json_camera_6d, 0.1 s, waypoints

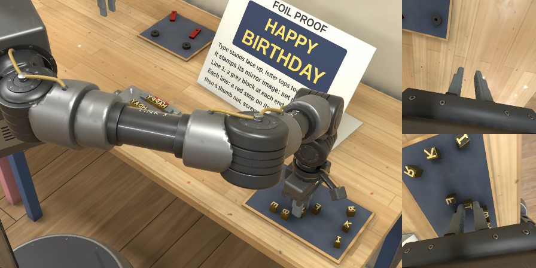R 219 162 1283, -1 70 71, -66 53 -53, 18. L -268 -357 1672, -1 71 71, -63 55 -55, 23. Base. Camera 1055, 1 -70 -71
{"right": {"position": [0.219, 0.162, 1.283], "rotation": [0.754, 0.471, -0.458, -0.657, 0.532, -0.534], "gripper": 0.018}, "left": {"position": [-0.268, -0.357, 1.672], "rotation": [0.775, 0.452, -0.442, -0.632, 0.545, -0.551], "gripper": 0.023}, "base": [0.000, 0.000, 0.000]}

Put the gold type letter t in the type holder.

{"right": {"position": [0.219, 0.161, 1.283], "rotation": [0.760, 0.462, -0.456, -0.650, 0.541, -0.534], "gripper": 0.000}, "left": {"position": [-0.268, -0.357, 1.672], "rotation": [0.781, 0.448, -0.436, -0.625, 0.554, -0.551], "gripper": 0.023}, "base": [0.000, 0.000, 0.000]}
